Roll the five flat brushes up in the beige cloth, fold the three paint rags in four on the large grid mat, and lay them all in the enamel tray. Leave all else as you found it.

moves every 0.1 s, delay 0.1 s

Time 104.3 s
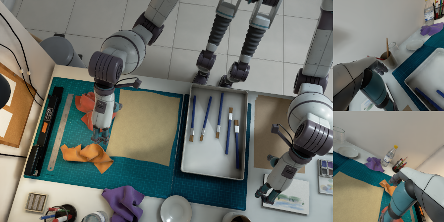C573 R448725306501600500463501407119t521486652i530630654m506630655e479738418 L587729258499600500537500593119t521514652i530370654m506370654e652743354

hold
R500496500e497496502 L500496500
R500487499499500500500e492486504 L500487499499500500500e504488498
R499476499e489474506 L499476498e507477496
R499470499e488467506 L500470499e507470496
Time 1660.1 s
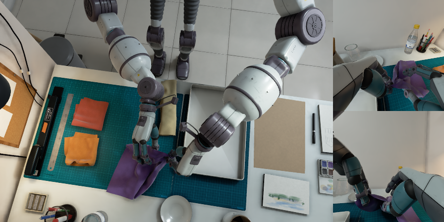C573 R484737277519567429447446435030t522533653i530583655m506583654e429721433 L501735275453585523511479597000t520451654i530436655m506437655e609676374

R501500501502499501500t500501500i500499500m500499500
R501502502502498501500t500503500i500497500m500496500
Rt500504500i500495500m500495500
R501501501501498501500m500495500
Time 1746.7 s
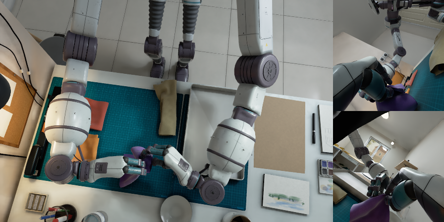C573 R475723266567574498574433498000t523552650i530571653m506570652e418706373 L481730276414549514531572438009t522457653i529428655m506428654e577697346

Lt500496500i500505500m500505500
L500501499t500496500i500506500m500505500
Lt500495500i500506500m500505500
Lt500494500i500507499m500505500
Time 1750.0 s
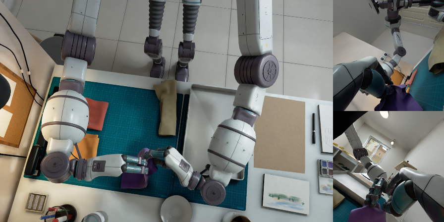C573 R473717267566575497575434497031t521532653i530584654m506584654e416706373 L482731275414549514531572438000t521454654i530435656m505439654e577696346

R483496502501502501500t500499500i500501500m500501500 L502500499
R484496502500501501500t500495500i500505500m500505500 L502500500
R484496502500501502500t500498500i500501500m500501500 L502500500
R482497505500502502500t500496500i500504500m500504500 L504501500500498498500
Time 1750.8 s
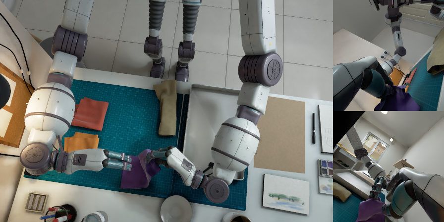C573 R460715270562578495578437493044t521526653i530590654m505590654e407707379 L484731275415552511536571440000t521454654i530435656m505439654e582698348

R479503512501503501500 L508502500501493497500e522501508
R478502511500503502500 L508502500501494496500e521501508
R479502511500504502500t500499500i500501500m500501500 L507503500502494496500e519502508
R479503511501504502500 L506503500501494496500
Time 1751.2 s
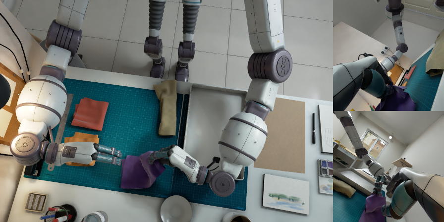C573 R451716274560579492579439489048t521524653i530592655m505592654e400709386 L487733275418556504545570445000t521454654i530435656m505439654e591698351

R480502511501503501500 L508502500501494497500
R484503510500502501500 L509502500502494497500
R488505508 L510504500502494497500
R492507506500501501500 L509504500502494497500
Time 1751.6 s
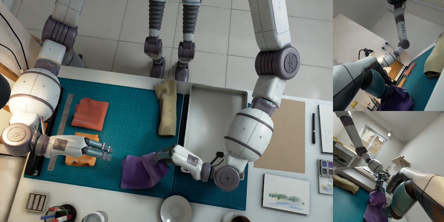C573 R441717279557581489580442485049t521523653i530593655m505593654e394711393 L491734274421562498555568452000t521454654i530435656m505439654e598699355

R492506506 L509504500502494497500
R491506506500502500500 L509503500503494497500
R491506506500502500500 L510502500503495497500
R491507507 L510503501503495497500
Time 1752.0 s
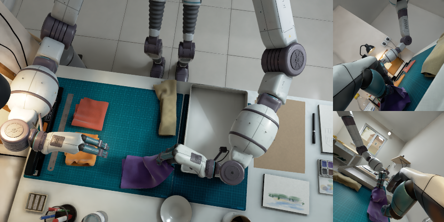C573 R438719282557582488580442483049t521523653i530593655m505593654e392712396 L495736274425566494562567459000t521454654i530436656m505439654e604699358

R491505506500501501500 L509504501502494496500
R491506506 L510505500502494496500
R493506506501501500500 L509503500502495497500
R495504504501501500500
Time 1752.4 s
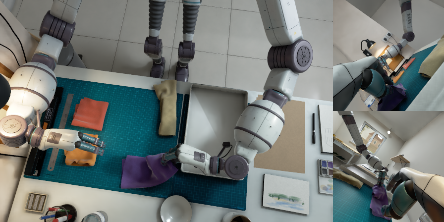C573 R434722284556582487580443482049t521523653i530593655m505593654e390714400 L499738274429570490568565467000t521454654i530436655m505439654e610699361

hold
L499500500500499500500
R500501500
hold
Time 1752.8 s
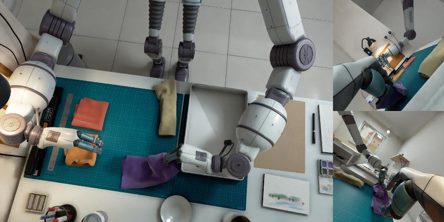C573 R432723285556582487580443481049t521523653i530593655m505593654e390714401 L500738274430571489570564469000t521454654i530436655m505439654e612699362

hold
hold
R507500502500503501500 L502500499502501498500e499493494
R513501505500506501500 L503500497504502496500e498489490
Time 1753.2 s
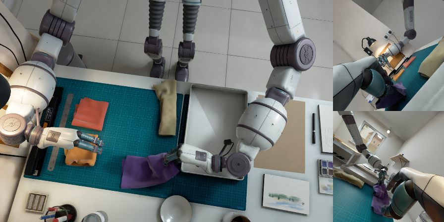C573 R432723285556582487580443481049t521523653i530593655m505593654e390714401 L500738274430571489570564470000t521454654i530436655m505439654e612699362

R517501507500508501500 L504499496505503496500
R516502507500508501500 L503501497505503495500
R517501506500508500500 L502500496505502495500
R516501506500508500500 L503500495505502495500
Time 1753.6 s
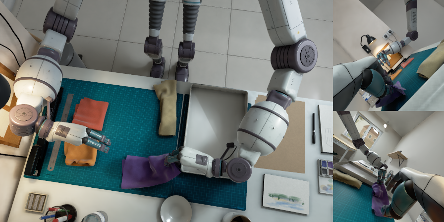C573 R439723288552583481578445472049t521523653i530593655m505593654e390719408 L502738273435576497573562471000t521454654i530436655m505439654e611695358

R517502506500508501500 L503501496505502495500
R516501506500508501500 L503500496505502495500
R513502508500509500500 L503501497505502496500
R508502511500509500500 L503501496504502497500
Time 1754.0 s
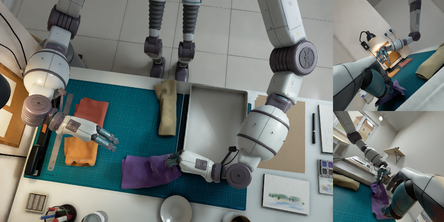C573 R446724290548584476575446462049t521523653i530593655m505593654e391723415 L503739272440580504576559473000t521454654i530436655m505439654e608692354

R506502513500509501500 L502501497504502497500
R506502513500510501500 L502501496504502497500
R506503512500510500500 L502501496504502497500
R506503512500509500500 L503501496504502497500
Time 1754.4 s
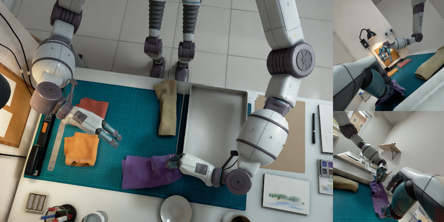C573 R448725295543585470570447451049t521523653i530593655m505593654e391727424 L504739270443582511578557475000t521454654i530436655m505439654e604690351

R507503512501509500500 L502501496504502497500
R507502512501510501500 L502501497504502497500
R506502512500510501500 L502502497504502496500
R506502512500509501500 L503501497504502497500
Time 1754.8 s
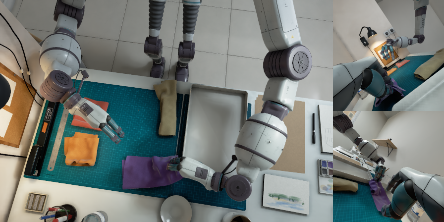C573 R450726299539586466564448443049t521523653i530593655m505593654e392730433 L505740269446583516579556475000t521454654i530436655m505439654e600688348

R504501508500505500500 L501500497503501498500
hold
hold
R500501500500500500500
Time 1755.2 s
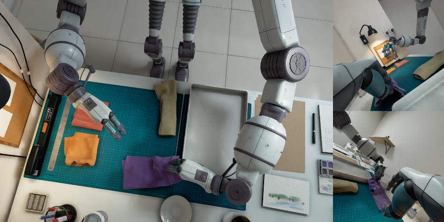C573 R452726302535586463559449438049t521523653i530593655m505593654e393733439 L506740269449584521580555476000t521454654i530436655m505439654e597686346

hold
hold
R509508487501499501500t500502500i500499500
R518516475501498501500t501505500i500497500m500498500 L500500500
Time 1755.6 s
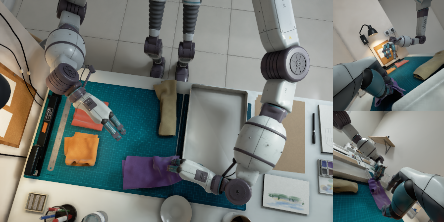C573 R452727302535586463559449438049t521523653i530593655m505593654e393733439 L506740269449584521580555476000t521454654i530436655m505439654e597686346

R524520468501498501500t500503500m500497500
R523519469501498502500t500503500m500499500
R523518470501498502500t500508499i500495499m500497499
R522518470501498501500t500502500i500497500m500497500
